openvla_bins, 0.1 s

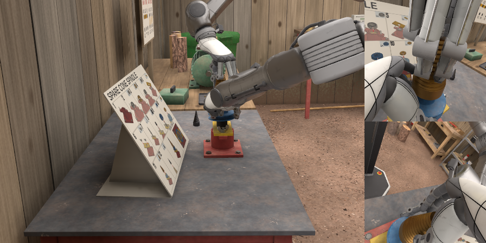R 124 -109 1273, 2 96 28, 55 23 -80, 43, tips 14 20 134, 25 80 135, 7 80 135, -11 44 71. L 130 -27 1294, 27 47 84, 92 14 -37, 43, tips 12 -13 133, 25 -95 135, 7 -49 67, -11 -47 60. Base. Camera 474, -3 -96 -29

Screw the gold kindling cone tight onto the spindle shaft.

128 128 129 127 88 117 102 128 129 128 128 128 128 128 128 128 128 128 128 128 128 128 128 128 128 69 128 128 128 128 128 128 128 128 128 128 128 128 128 128 128
